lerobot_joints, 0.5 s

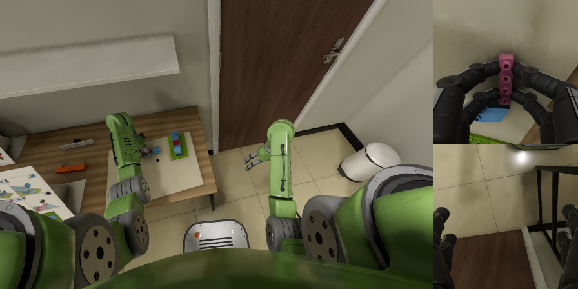R joints 9 -36 65 84 59 -147 -40, 388 -246 102, 0 0 -100, 0 100 0, 126, tips 18 -74 147, 18 74 147, -18 74 147, -18 -74 147. L joints 18 14 27 58 138 122 -28, 543 350 27, 0 0 -100, 85 53 0, 9, tips 18 12 145, 18 -12 146, -18 -13 146, -18 12 146. Torso joints 712. Base. Camera 101 -5 784, 52 -5 -86, -9 -100 0
{"right_j1.pos": 9.0, "right_j2.pos": -35.9, "right_j3.pos": 64.6, "right_j4.pos": 83.6, "right_j5.pos": 59.3, "right_j6.pos": -147.0, "right_j7.pos": -39.7, "right_grip.pos": 100, "right_thumb_x.pos": 18.4, "right_thumb_y.pos": -73.8, "right_thumb_z.pos": 146.7, "right_index_x.pos": 18.4, "right_index_y.pos": 73.7, "right_index_z.pos": 146.7, "right_middle_x.pos": -18.4, "right_middle_y.pos": 73.7, "right_middle_z.pos": 146.7, "right_ring_x.pos": -18.4, "right_ring_y.pos": -73.6, "right_ring_z.pos": 146.7, "left_j1.pos": 18.3, "left_j2.pos": 14.2, "left_j3.pos": 26.6, "left_j4.pos": 57.6, "left_j5.pos": 138.4, "left_j6.pos": 121.5, "left_j7.pos": -27.9, "left_grip.pos": 7, "left_thumb_x.pos": 18.0, "left_thumb_y.pos": 12.4, "left_thumb_z.pos": 145.3, "left_index_x.pos": 18.4, "left_index_y.pos": -12.3, "left_index_z.pos": 146.0, "left_middle_x.pos": -18.4, "left_middle_y.pos": -12.7, "left_middle_z.pos": 145.7, "left_ring_x.pos": -18.4, "left_ring_y.pos": 12.1, "left_ring_z.pos": 145.8, "t1.pos": 712.2, "forward.pos": 0.0, "left.pos": 0.0, "turn_left.pos": 0.0}

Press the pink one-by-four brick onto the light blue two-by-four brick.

{"right_j1.pos": 9.0, "right_j2.pos": -35.9, "right_j3.pos": 64.5, "right_j4.pos": 83.6, "right_j5.pos": 59.3, "right_j6.pos": -146.9, "right_j7.pos": -39.8, "right_grip.pos": 100, "right_thumb_x.pos": 18.4, "right_thumb_y.pos": -73.8, "right_thumb_z.pos": 146.7, "right_index_x.pos": 18.4, "right_index_y.pos": 73.6, "right_index_z.pos": 146.7, "right_middle_x.pos": -18.4, "right_middle_y.pos": 73.6, "right_middle_z.pos": 146.7, "right_ring_x.pos": -18.4, "right_ring_y.pos": -73.6, "right_ring_z.pos": 146.7, "left_j1.pos": 15.6, "left_j2.pos": 12.3, "left_j3.pos": 31.7, "left_j4.pos": 59.0, "left_j5.pos": 133.8, "left_j6.pos": 129.0, "left_j7.pos": -31.8, "left_grip.pos": 0, "left_thumb_x.pos": 18.0, "left_thumb_y.pos": -15.8, "left_thumb_z.pos": 128.1, "left_index_x.pos": 18.4, "left_index_y.pos": 30.2, "left_index_z.pos": 114.6, "left_middle_x.pos": -18.4, "left_middle_y.pos": 29.6, "left_middle_z.pos": 115.2, "left_ring_x.pos": -18.4, "left_ring_y.pos": -29.9, "left_ring_z.pos": 115.8, "t1.pos": 712.3, "forward.pos": 0.0, "left.pos": 0.0, "turn_left.pos": 0.0}
